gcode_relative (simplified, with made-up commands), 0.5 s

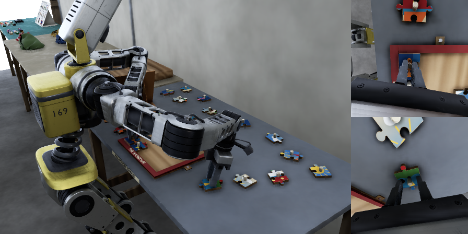R 300 -369 826, -23 11 -97, -40 -92 0, 34. L 205 28 837, 6 25 -97, 98 -22 0, 10. Base. Camera -243 -1065 1486, 46 77 -44, 85 -53 -4

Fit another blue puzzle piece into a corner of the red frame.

T2 G91 G1 X0.1 Y0.1 Z-5.4 A0.0 B0.0 C0.0 S0.0
